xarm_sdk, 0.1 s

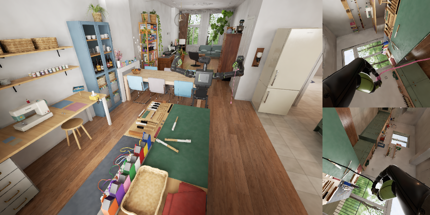R 445 -383 626, 85 -31 -44, 34 94 0, 1, tips 15 36 124, 16 60 125, 7 45 62, -10 43 56, -22 42 51. L 444 393 623, 85 30 -43, -33 94 -1, 1, tips 16 -36 124, 16 -59 125, 6 -45 62, -10 -43 56, -22 -42 50. Base. Camera 2374 -31 1077, -82 -26 -51, -29 96 -2
right.set_servo_cartesian([444.8, -382.7, 626.1, 179.8, 64.2, 159.7])
right.set_gripper_position(8)
right.move_thumb(15.1, 36.4, 123.7)
right.move_index(16.4, 59.5, 125.1)
right.move_middle(6.6, 45.0, 62.2)
right.move_ring(-10.1, 43.1, 55.5)
right.move_little(-22.0, 42.1, 50.6)
left.set_servo_cartesian([443.9, 392.7, 622.7, -179.1, 64.3, -159.7])
left.set_gripper_position(10)
left.move_thumb(15.9, -35.9, 123.9)
left.move_index(16.2, -59.1, 124.8)
left.move_middle(6.2, -44.8, 62.2)
left.move_ring(-10.1, -43.3, 55.7)
left.move_little(-22.2, -42.4, 50.4)
base.move(0.0, 0.0, 0.0)

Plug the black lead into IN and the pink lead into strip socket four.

right.set_servo_cartesian([444.7, -383.4, 626.0, 179.9, 64.2, 159.8])
right.set_gripper_position(3)
right.move_thumb(16.1, 46.3, 120.7)
right.move_index(17.7, 49.2, 121.8)
right.move_middle(6.6, 45.1, 63.1)
right.move_ring(-10.2, 43.4, 55.4)
right.move_little(-21.6, 42.1, 50.5)
left.set_servo_cartesian([443.8, 392.0, 623.1, -179.0, 64.3, -159.6])
left.set_gripper_position(0)
left.move_thumb(16.9, -45.1, 121.2)
left.move_index(17.8, -49.2, 121.6)
left.move_middle(6.1, -44.9, 62.2)
left.move_ring(-10.2, -43.5, 55.6)
left.move_little(-21.8, -42.4, 50.3)
base.move(0.0, -46.1, -0.1)
